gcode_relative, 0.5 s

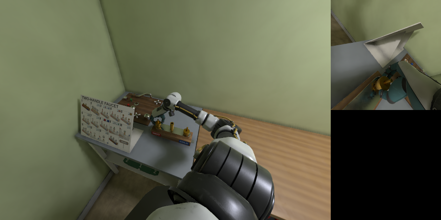R 429 -415 103, -1 0 -100, 74 67 -1, 33, tips 14 23 124, 24 70 125, 6 71 125, -10 40 61, -21 40 56. Base. Head -48 42. Camera 47 -68 689, 50 -55 -67, -74 -67 0

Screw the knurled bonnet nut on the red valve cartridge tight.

G91 G1 X0.5 Y0.7 Z0.2 A0.2 B-0.7 C-40.9 S18.3
M100 (thumb) -0.1 -8.6 2.3
M100 (index) 0.4 4.9 1.1
M100 (middle) 0.1 4.1 1.1
M100 (ring) 0.2 0.5 -4.2
M100 (little) -0.7 1.3 -3.5
